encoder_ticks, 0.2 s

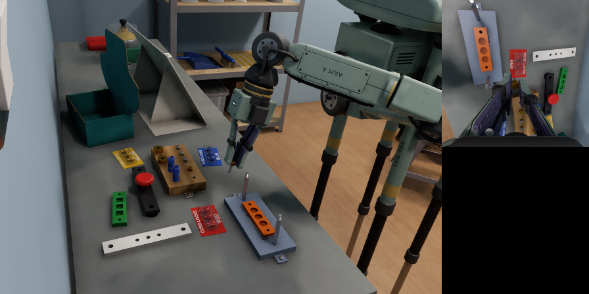R joints -87 105 67 128 78 90 47, 611 124 163, 27 7 -96, 96 -5 27, 11. Torso joints 568. Base. Camera 920 764 611, -34 -79 -51, -93 35 7
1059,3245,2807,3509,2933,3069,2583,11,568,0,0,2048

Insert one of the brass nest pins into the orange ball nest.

1006,3232,2813,3469,2904,3120,2689,0,568,0,0,2048
